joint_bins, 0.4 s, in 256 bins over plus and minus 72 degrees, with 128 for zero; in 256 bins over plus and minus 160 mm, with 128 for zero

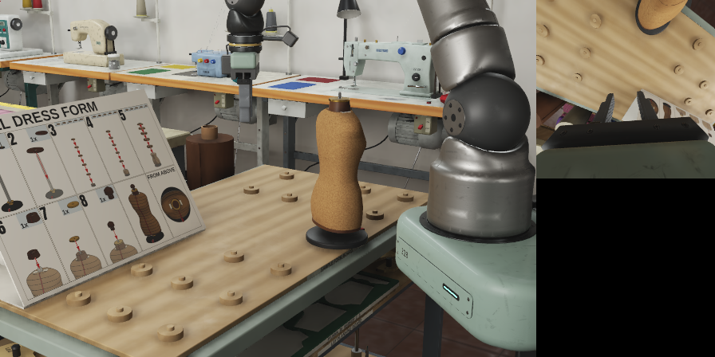R joints 83 29 26 97 -14 57 -35, 276 -470 229, 0 0 -100, 29 96 0, 40. Torso joints 570. Base. Camera 580 881 492, -24 -93 -27, -97 25 -1

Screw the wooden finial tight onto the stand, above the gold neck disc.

120 155 129 101 117 131 106 94 128 128 128 128
